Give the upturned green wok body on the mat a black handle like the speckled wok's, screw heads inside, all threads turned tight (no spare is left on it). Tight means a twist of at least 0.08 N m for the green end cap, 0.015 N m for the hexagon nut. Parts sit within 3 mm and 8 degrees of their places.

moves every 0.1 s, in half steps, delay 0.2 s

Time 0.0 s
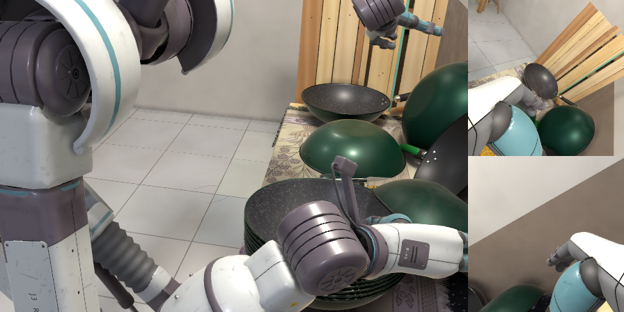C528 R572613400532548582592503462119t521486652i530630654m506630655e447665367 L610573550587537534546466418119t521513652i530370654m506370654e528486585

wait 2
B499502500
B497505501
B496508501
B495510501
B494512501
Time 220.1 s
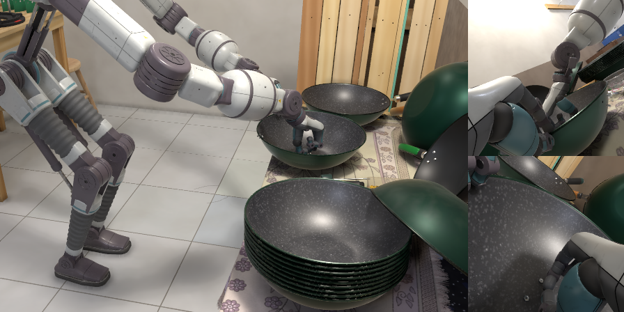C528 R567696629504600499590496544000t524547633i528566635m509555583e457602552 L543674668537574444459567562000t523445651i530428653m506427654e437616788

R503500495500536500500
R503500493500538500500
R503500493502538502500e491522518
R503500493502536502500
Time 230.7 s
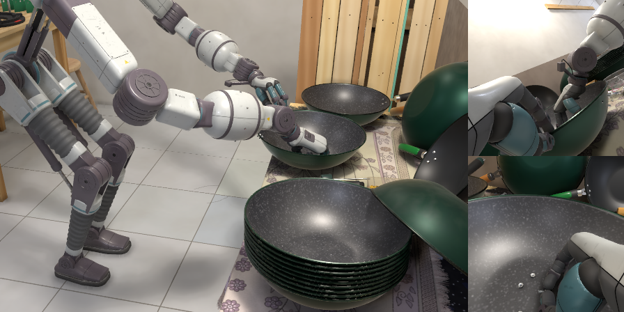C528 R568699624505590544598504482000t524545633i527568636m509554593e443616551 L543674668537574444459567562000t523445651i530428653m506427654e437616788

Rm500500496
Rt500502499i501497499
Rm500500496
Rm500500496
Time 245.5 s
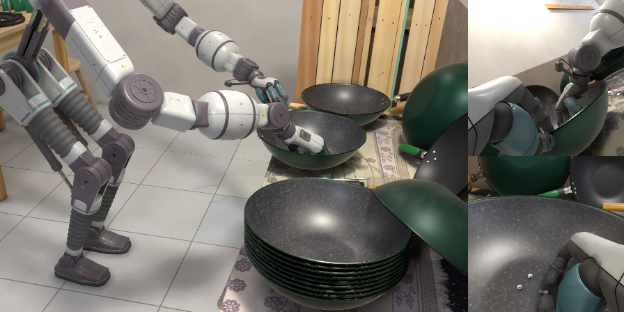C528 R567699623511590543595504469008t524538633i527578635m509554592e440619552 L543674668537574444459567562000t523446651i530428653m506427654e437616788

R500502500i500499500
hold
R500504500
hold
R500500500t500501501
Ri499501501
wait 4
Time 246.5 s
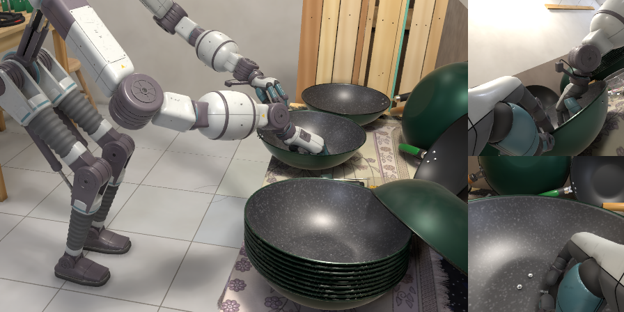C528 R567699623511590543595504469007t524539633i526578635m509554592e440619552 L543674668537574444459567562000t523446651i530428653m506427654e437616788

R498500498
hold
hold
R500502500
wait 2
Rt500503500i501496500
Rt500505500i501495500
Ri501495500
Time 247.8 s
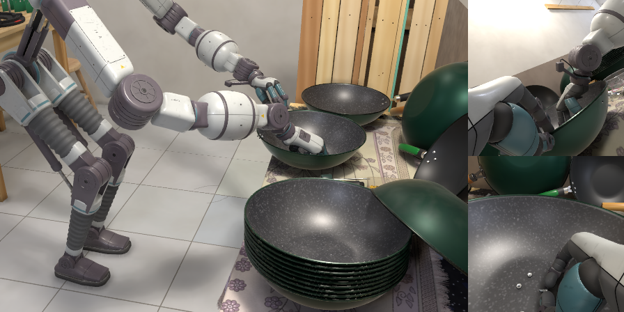C528 R567699623511590543595504469000t524544633i527572636m509554592e440620552 L543674668537574444459567562000t523445651i530428653m506427654e437616788

Rt500499500i500499500
Rt500501499i500498499m500500499
Rm500500497
Rt500503499i500498499m500499496
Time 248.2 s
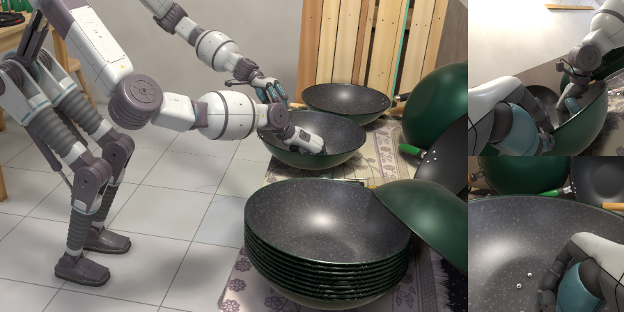C528 R567699623511590543595504469000t524545633i527568636m509554592e440620551 L543674668537574444459567562000t523446651i530428653m506427654e437616788

Rt500502499m500500496
Rm500500496
hold
R500500500
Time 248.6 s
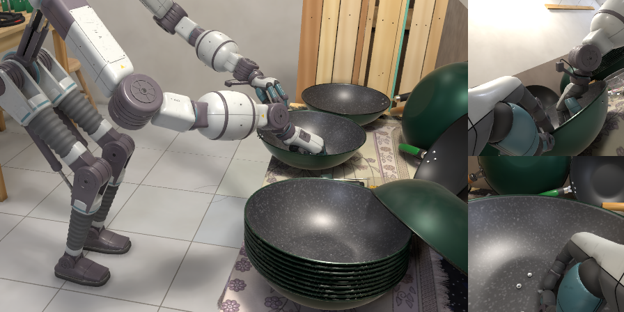C528 R567699623511590543595504469000t524545633i527568636m509554588e440620552 L543674668537574444459567562000t523446651i530428653m506427654e437616788

R500496500
R500492500
R502488500
R500490500
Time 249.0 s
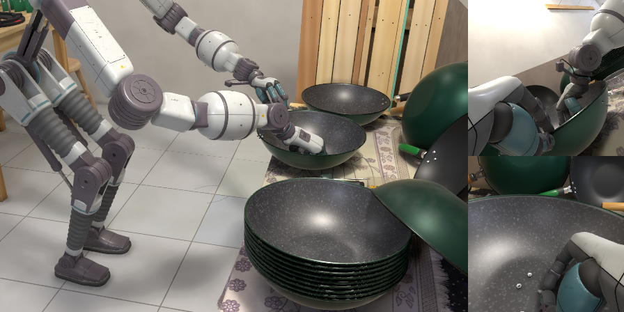C528 R567698623511590543595504469000t524545633i527568636m509554586e440619551 L543674668537574444459567562000t523446651i530428653m506427654e437616788

hold
R500500500
hold
Lt502483493
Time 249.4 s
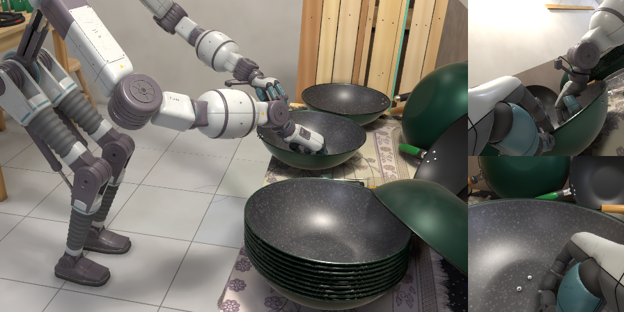C528 R567697623511590543595504469000t524545633i527568636m509554586e440619551 L543674668537574444459567562000t523446651i530428653m506427654e437616788

R496492503498494502500
R489476504497484505500
R485468505493476505500
R481474508491470508500
R477482509491466508500
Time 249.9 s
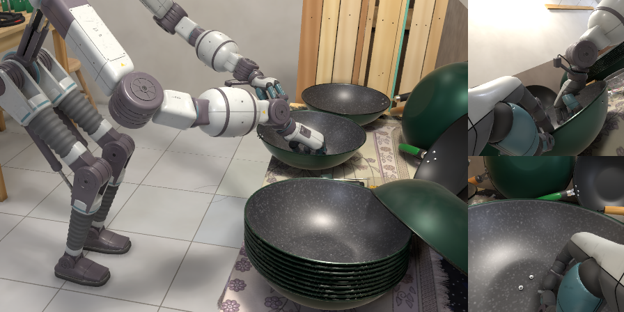C528 R565694624506591542597505476000t524545633i527568636m509554586e442615547 L543674668537574444459567562000t523445651i530428653m506427654e437616788

R478484511494466509500
R478484511492466510500e530456488
R480484510492466510500e531456492
R478484511492466510500
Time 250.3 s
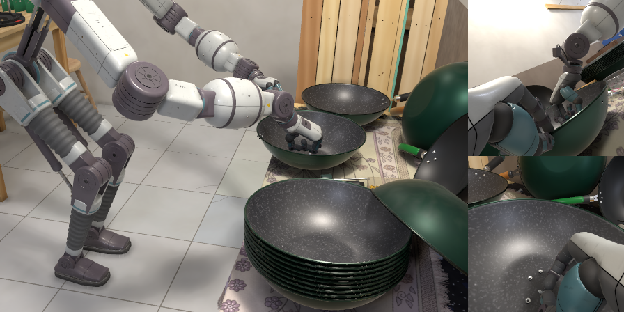C528 R560690626491593536599510500000t524545633i527568636m509554586e447606544 L543674668537574444459567562000t523445651i530428653m506427654e437616788

R476486511492466510500
R478484513492464510500
R478484513492464510500
R476484513492466510500
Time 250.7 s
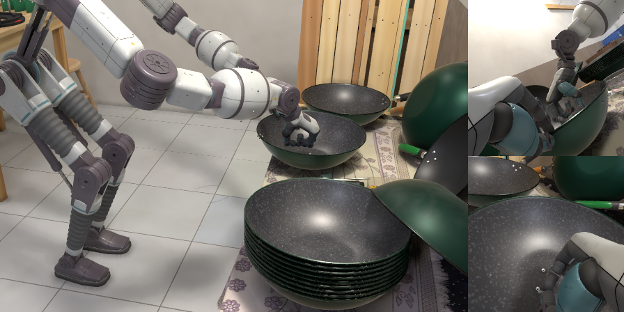C528 R554687628477594525596517524000t524545633i527568636m509554586e453600544 L543674668537574444459567562000t523445651i530428653m506427654e437616788

R476486513492466510500
R478486513492466510500
R476486513492466510500e526478519
R476484513490466510500
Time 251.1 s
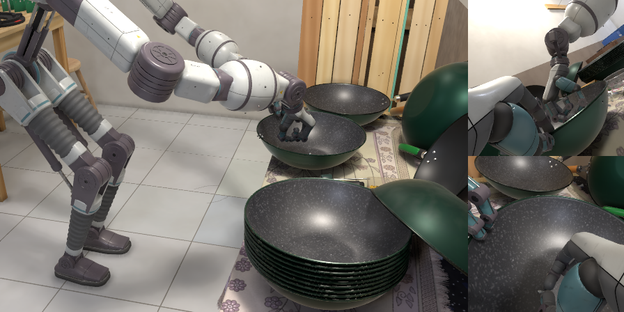C528 R548683631465593511583526549000t524545633i527568636m509554586e457596546 L543674668537574444459567562000t523445651i530428653m506427654e437616788

R476486513490466510500
R476488513492466510500
R475486515492466510500
R474486513492468510500
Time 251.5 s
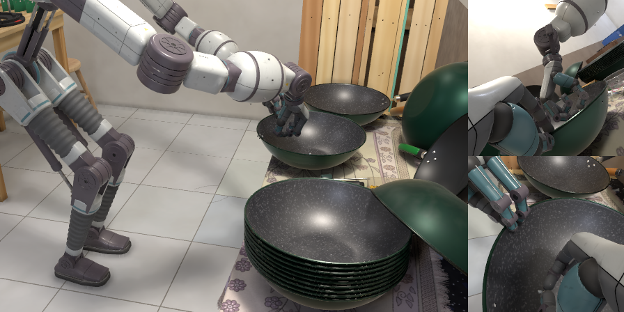C528 R543680632459591496569534564000t524545633i527568636m509554586e462592551 L543674668537574444459567562000t523445651i530428653m506427654e437616788

R476486513491468508500
R472490514491468508500
R464496515491472508500e516486519
R468502513493480507500
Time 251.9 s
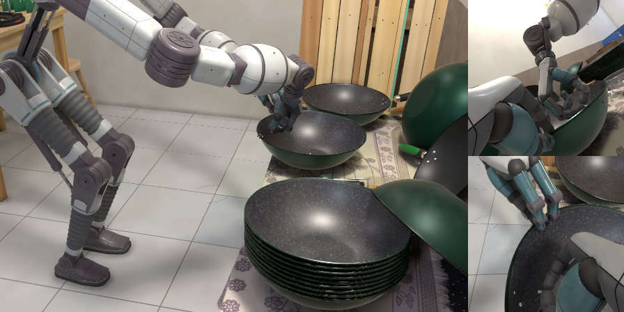C528 R537677635457588481549541577000t524545633i527568636m509554586e466590556 L543674668537574444459567562000t523445651i530428653m506427654e437616788

R485500505
hold
hold
hold
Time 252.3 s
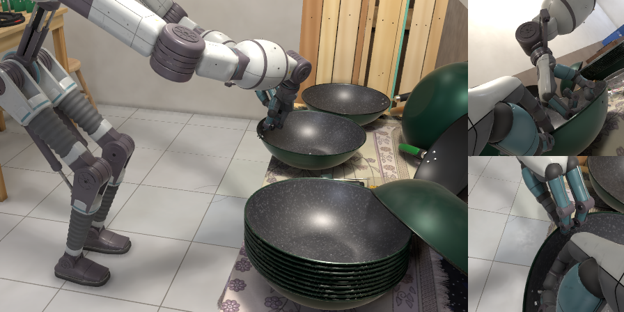C528 R532677636456585472538546581000t524545633i527568636m509554586e467589558 L543674668537574444459567562000t523445651i530428653m506427654e437616788

R496500501
R494500501
R494500501
R494498501
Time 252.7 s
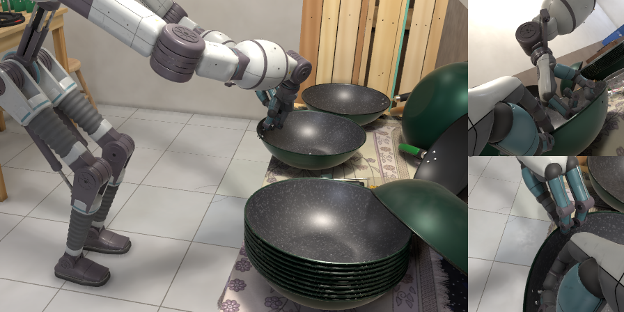C528 R531677636456585472538546580000t524545633i527568636m509554586e467589557 L543674668537574444459567562000t523445651i530428653m506427654e437616788

R494500501
R494500501
hold
hold
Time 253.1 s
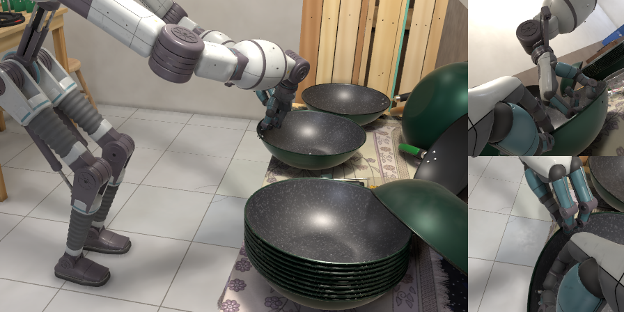C528 R530677637456585472538546580000t524545633i527568636m509554586e467589556 L543674668537574444459567562000t523445651i530428653m506427654e437616788

hold
hold
R498502500
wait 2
R500500502
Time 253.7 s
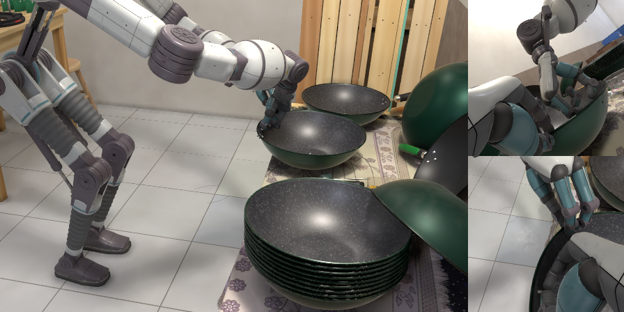C528 R530677637456585472538546580000t524545633i527568636m509554586e467589556 L543674668537574444459567562000t523445651i530428653m506427654e437616788

R500502502
hold
R500502500
R500502500
hold
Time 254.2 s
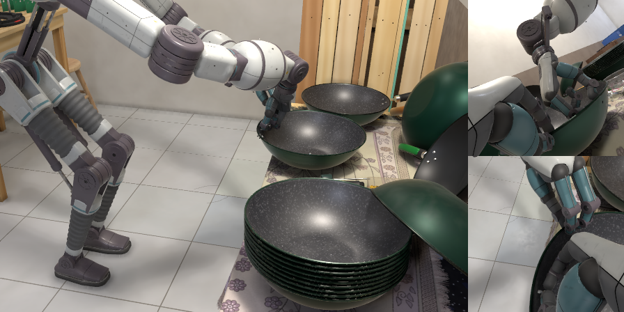C528 R530677637456585472538546580000t524545633i527568636m509554586e467589557 L543674668537574444459567562000t523445651i530428653m506427654e437616788

R500502500
hold
hold
R498502500
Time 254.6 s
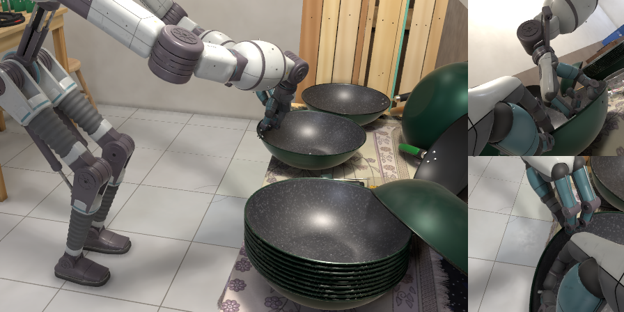C528 R530678637456585472538546580000t524545633i527568636m509554586e467589557 L543674668537574444459567562000t523445651i530428653m506427654e437616788

hold
hold
R500500498
hold
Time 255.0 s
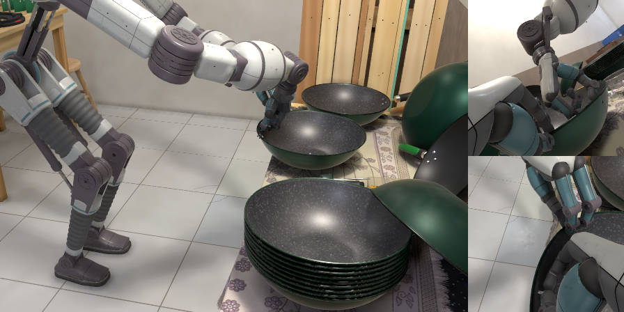C528 R530678637456585472538546580000t524545633i527568636m509554586e467590557 L543674668537574444459567562000t523445651i530428653m506427654e437616788

R498498498
hold
hold
R498500500
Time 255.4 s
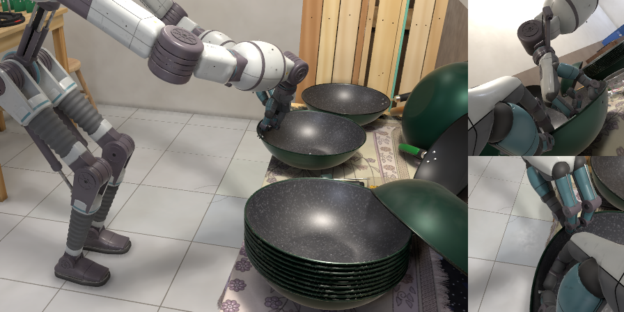C528 R529678637456585472538546580000t524545633i527568636m509554586e466589556 L543674668537574444459567562000t523445651i530428653m506427654e437616788

hold
R498500502
hold
hold
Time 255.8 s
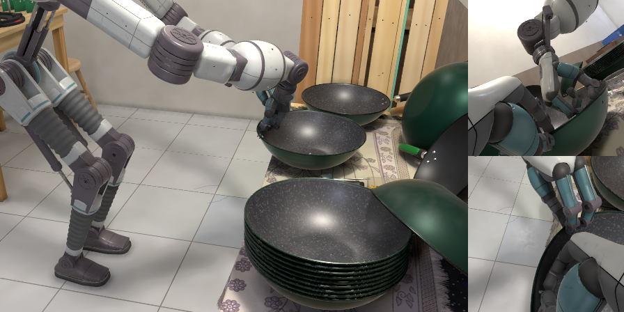C528 R529678637456585472538546580000t524545633i527568636m509554586e466589556 L543674668537574444459567562000t523445651i530428653m506427654e437616788

hold
R504498499
R509494496
R511488496
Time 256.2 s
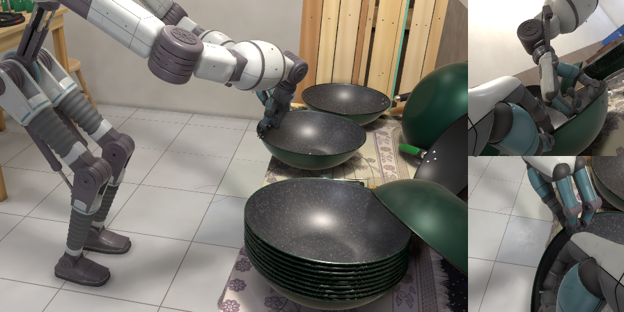C528 R529678637456585472538546580000t524545633i527568636m509554586e467589556 L543674668537574444459567562000t523445651i530428653m506427654e437616788

R510486498
R506486499
R504486499
R504484499
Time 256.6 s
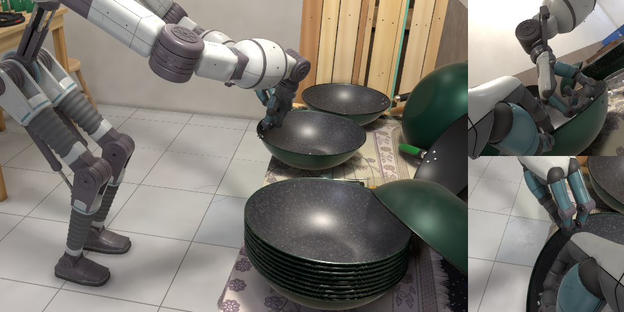C528 R531675637456585472538546580000t524545633i527568636m509554586e467588557 L543674668537574444459567562000t523445651i530428653m506427654e437616788

R504484499
R504490499
hold
hold
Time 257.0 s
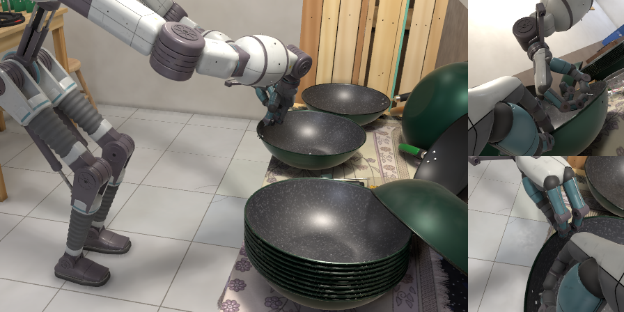C528 R532672636456585472538546580000t524545633i527568636m509554586e468587556 L543674668537574444459567562000t523445651i530428653m506427654e437616788

hold
R500500500504506501500
R500500498509514502500
R499502496509518502500e487506478
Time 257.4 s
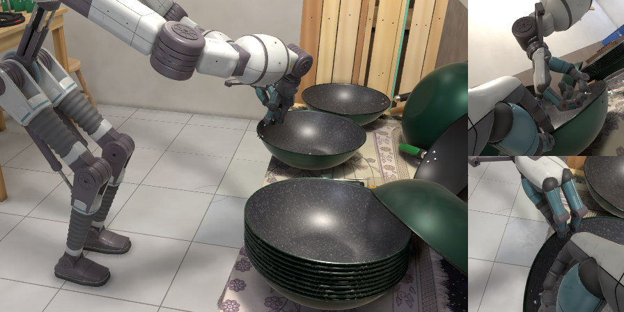C528 R532672636455585474539545580000t524545633i527568636m509554586e467587556 L543674668537574444459567562000t523445651i530428653m506427654e437616788

R499502496509518502500
R500500498509516502500
R500500498509516502500
R500502498509518502500
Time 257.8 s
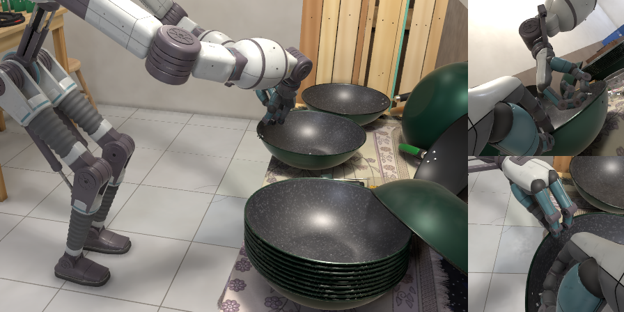C528 R532672636451586487549540577000t524545633i527568636m509554586e464589552 L543674668537574444459567562000t523445651i530428653m506427654e437616788

R499504496509518502500
R500502498
R500500500502502500500
hold
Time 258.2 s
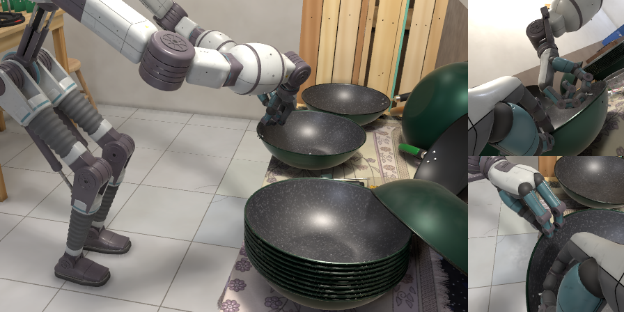C528 R532672636449586496556538574000t524545633i527568636m509554586e461591549 L543674668537574444459567562000t523446651i530428653m506427654e437616788

R500500500
hold
R500504500
R498510500
R496512501
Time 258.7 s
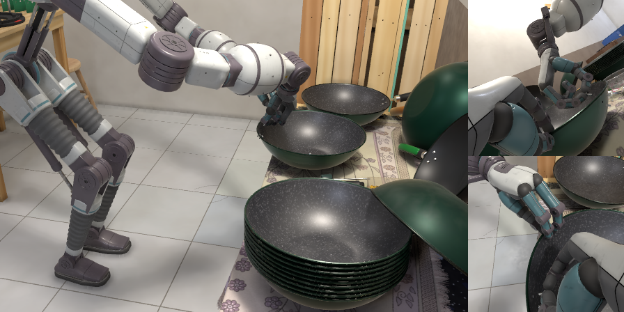C528 R532673636449586496556537574000t524545633i527568636m509554586e461592549 L543674668537574444459567562000t523445651i530428653m506427654e437616788

R496512501
R496512501
R498512500
R498510500
